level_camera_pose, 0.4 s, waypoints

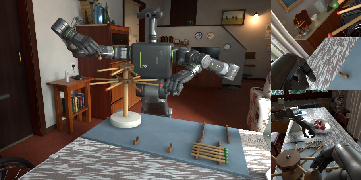R -200 66 1031, 52 76 38, 66 -8 -74, 30, tips 15 25 125, 24 70 125, 6 69 126, -10 43 56, -22 42 51. L 168 245 862, -25 97 -6, 81 24 54, 7, tips 18 -31 106, 18 -63 108, 6 -43 74, -9 -40 66, -21 -39 59. Base. Camera 476, 0 24 97, 100 -1 0
R450517508552576538566492426030t500500500i500500500m500500500r500500500l500500500 L542561465475597494581524554007t500500500i500500500m500500500r500500500l500500500 B500500500

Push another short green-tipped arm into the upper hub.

R450517508552576538566492426015t501512497i499495498m500494498r500499500 L567590451479595477553531579007t500500499
